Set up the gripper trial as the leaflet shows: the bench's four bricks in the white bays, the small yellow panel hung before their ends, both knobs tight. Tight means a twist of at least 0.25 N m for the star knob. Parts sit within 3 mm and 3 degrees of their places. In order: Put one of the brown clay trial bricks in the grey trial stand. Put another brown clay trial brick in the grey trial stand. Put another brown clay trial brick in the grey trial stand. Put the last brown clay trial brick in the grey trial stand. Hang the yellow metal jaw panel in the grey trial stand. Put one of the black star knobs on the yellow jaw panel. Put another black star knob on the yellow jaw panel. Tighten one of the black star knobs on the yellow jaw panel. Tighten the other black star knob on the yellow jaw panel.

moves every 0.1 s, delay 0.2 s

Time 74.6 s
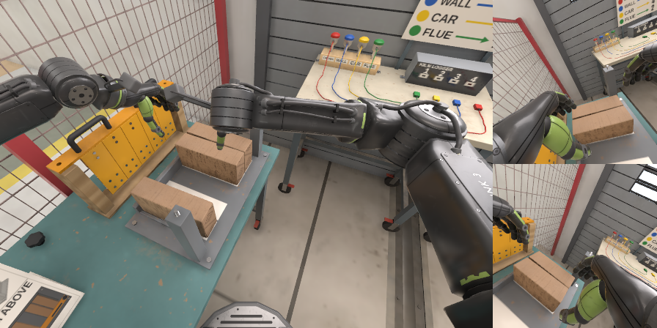C550 R487590353478596516522489597074t515502624i521591625m504591625r488592621l472594608e566558312 L448590361528596505479512403074t515498625i521409625m504409625r488408621l473407608e377554279 E500550

R507486493495495501500 L505486487
hold
L502499499499500500500
hold
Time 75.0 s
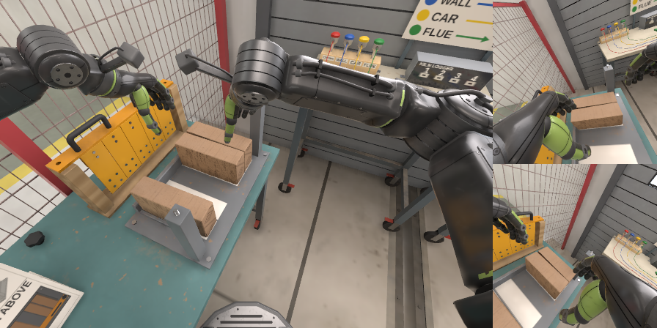C550 R490581348474597504512499599074t515502624i521591625m504591625r488592621l472594608e574553311 L450581354526597499489502401074t515498625i521409625m504409625r488408621l473407608e377548280 E500550

hold
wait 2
L502498499
L502498499
hold
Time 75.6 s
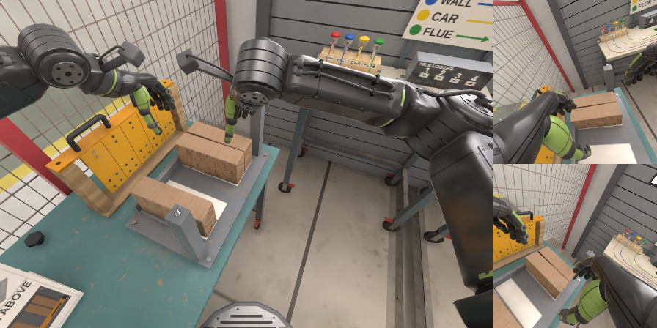C550 R490581348475597504512499599074t515502624i521591625m504591625r488592621l472594608e574553311 L451581353526597498489501401074t515498625i521409625m504409625r488408621l473407608e378548280 E500550

hold
B499500502
B495500509
B489499519
R501498497 B484499529
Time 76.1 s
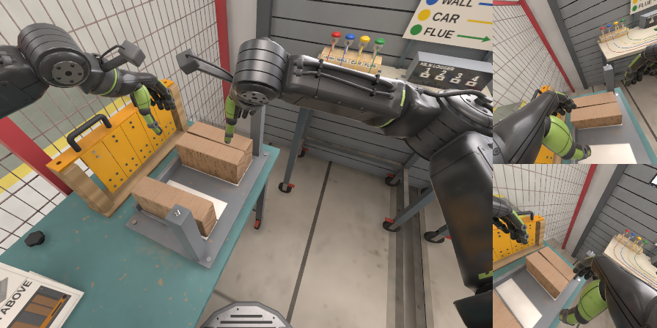C550 R490581348475597503512500599074t515502624i521591625m504591625r488592621l472594608e574553310 L451581353526597498489501401074t515498625i521409625m504409625r488408621l473407608e378548279 E500550

L501497495 B479499538
B474498547
B470497554
B466497561
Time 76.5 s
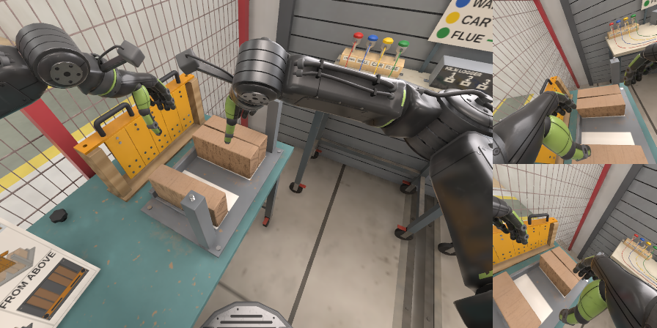C550 R490581348475597504512499599074t515502624i521591625m504591625r488592621l472594608e576553310 L451581353526597498489501401074t515498625i521409625m504409625r488408621l473407608e379548283 E500550

B463497568
B460496573
R501499498 B458496576
B457496578
